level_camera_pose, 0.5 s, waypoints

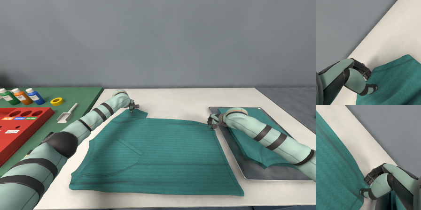R 312 506 395, 0 100 0, 0 0 100, 20, tips 12 24 105, 18 56 106, 3 57 105. L -173 507 527, 0 100 0, 0 0 -100, 23, tips 12 -22 105, 18 -58 106, 3 -58 106. Base. Head 0 30. Camera 520, 0 66 75, 100 0 0
R578627349500600500500500600020t500500500i500500500m500500500 L457627382500600500500500400023t500500500i500500500m500500500 B500500500 E500500

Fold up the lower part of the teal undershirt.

R578627348500600500500500600000t503531488i499481493m500489496 L457627381500600500500500400000t504467487i499522493m500512496
